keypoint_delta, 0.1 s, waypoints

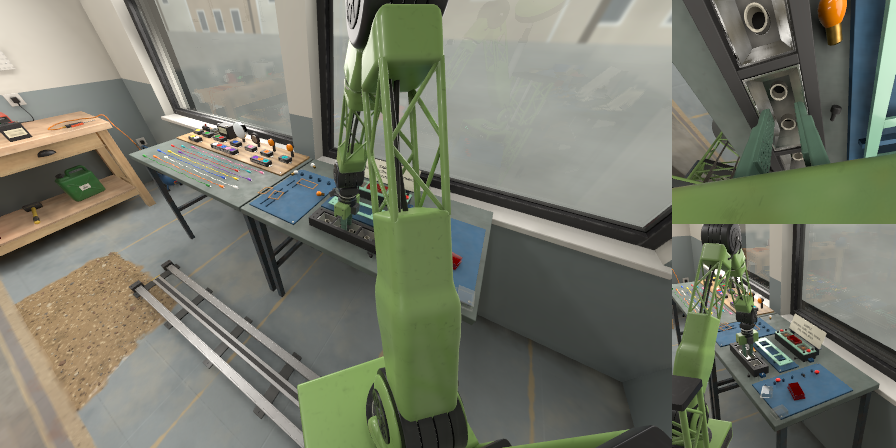R 42 622 668, 0 100 0, 53 0 85, 28. Base. Head -16 42. Camera 1474, 0 67 74, 100 0 0

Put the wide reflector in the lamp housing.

R500506500498500496502500504 B500500500 E497499
